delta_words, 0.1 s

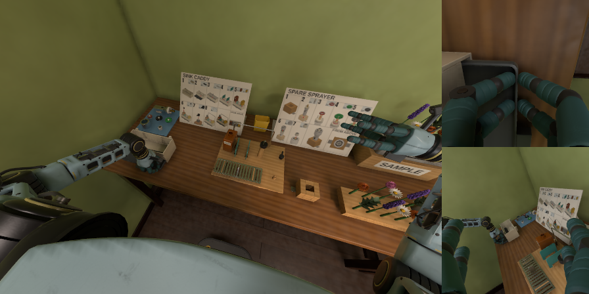R 348 276 274, -84 7 54, 52 41 75, 112, tips 19 -66 131, 19 66 131, -19 66 131, -19 -66 131. L -345 674 369, 0 100 6, -27 6 -96, 1, tips 19 10 130, 19 -8 129, -19 -8 130, -19 10 130. Base. Camera 696, 0 80 60, 100 0 0

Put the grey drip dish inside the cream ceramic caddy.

R right 0 tipaway 0 L right 0 tipaway 0 open 6t500503500i500497500m500497500r500503500 B500500500
